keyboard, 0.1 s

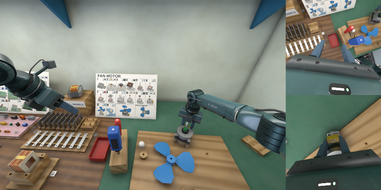R 251 521 475, 0 100 0, 84 0 -54, 35. L -267 273 341, 28 86 43, 84 0 -55, 56. Base. Camera 584, 0 54 84, 100 0 0

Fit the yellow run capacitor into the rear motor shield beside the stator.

R> f1 x6
